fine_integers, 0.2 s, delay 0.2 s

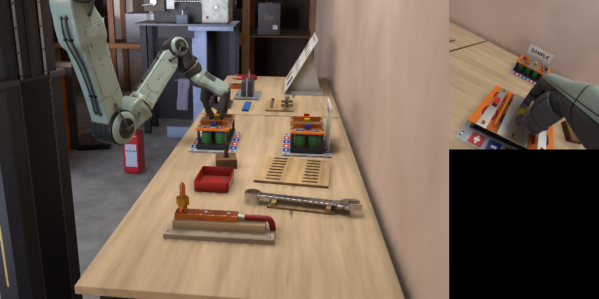R 255 483 99, -5 19 -98, 98 22 -1, 4, tips 19 39 148, 21 71 150, 8 54 76, -14 52 67. Base. Camera 916 -1054 513, -36 88 -31, 92 38 0
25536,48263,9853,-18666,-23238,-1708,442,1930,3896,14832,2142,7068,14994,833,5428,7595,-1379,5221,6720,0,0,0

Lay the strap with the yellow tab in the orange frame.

25448,48238,9616,-18662,-23244,-1698,400,1934,3783,14831,2134,7172,14994,827,5392,7615,-1378,5230,6723,7,0,-6
